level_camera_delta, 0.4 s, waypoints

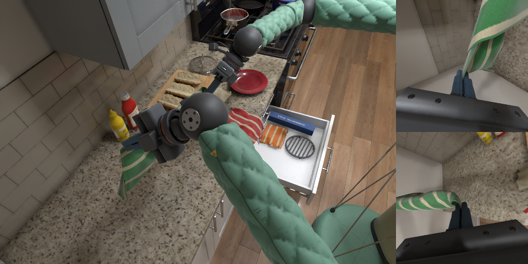R -18 574 637, -65 66 -37, 20 62 76, 2. L -190 444 347, -83 53 17, 39 77 -51, 2. Base. Camera 1366, -6 76 64, 100 8 0

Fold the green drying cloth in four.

R496498493501501499498 L498500497500499500499 B499500500
